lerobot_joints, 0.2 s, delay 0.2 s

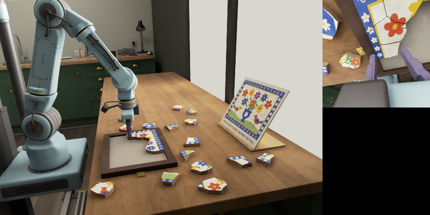R joints 9 12 0 134 -11 40 -14, 391 -53 39, 0 0 -100, -9 -100 0, 52. Torso joints 375. Base. Camera 358 -933 397, 18 94 -30, 98 -20 -5
{"j1.pos": 9.0, "j2.pos": 11.7, "j3.pos": 0.1, "j4.pos": 133.8, "j5.pos": -10.8, "j6.pos": 40.1, "j7.pos": -13.6, "grip.pos": 72, "t1.pos": 375.0, "forward.pos": 0.0, "left.pos": 0.0, "turn_left.pos": 0.0}

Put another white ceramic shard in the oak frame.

{"j1.pos": 1.3, "j2.pos": 17.4, "j3.pos": -4.5, "j4.pos": 117.4, "j5.pos": -12.0, "j6.pos": 52.7, "j7.pos": 14.8, "grip.pos": 81, "t1.pos": 375.0, "forward.pos": 0.0, "left.pos": 0.0, "turn_left.pos": 0.0}
